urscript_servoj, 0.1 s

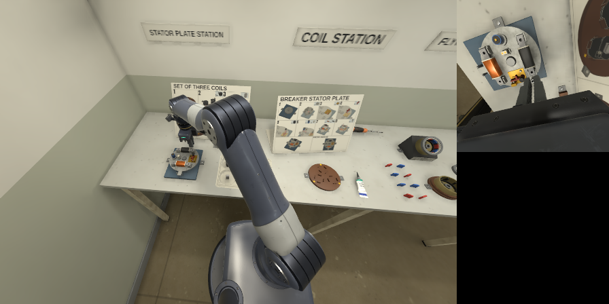R joints -42 54 55 0 72 -48, 491 394 948, -1 0 -100, 100 1 -1, 8. Torso joints 513. Base. Head 6 53. Camera 15 163 1530, 60 6 -80, 10 -100 0
servoj([-0.7392, 0.9340, 0.9633, 0.0029, 1.2493, -0.8407])
rq_move(237)
set_torso([0.513])
set_base([0.000, 0.000, 0.0000])
set_head([0.0983, 0.9184])

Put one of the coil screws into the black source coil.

servoj([-0.7422, 0.9478, 0.9730, 0.0062, 1.2248, -0.8393])
rq_move(254)
set_base([0.000, 0.000, 0.0002])
set_head([0.0968, 0.9181])
